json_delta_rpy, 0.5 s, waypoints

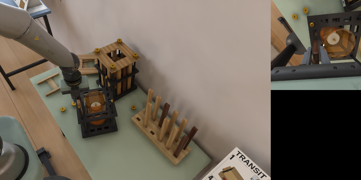R 389 122 221, 0 0 -100, 92 -39 0, 22. Base. Camera 214 -436 985, 42 46 -78, 78 -62 6

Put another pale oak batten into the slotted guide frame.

{"arm": {"position": {"x": 7.9, "y": -4.2, "z": 58.9}, "rotation": {"roll": 0.0, "pitch": -0.1, "yaw": 1.0}, "grip": 0.27}, "base": {"forward": 0.0, "left": -0.2, "turn_left": 0.0}}
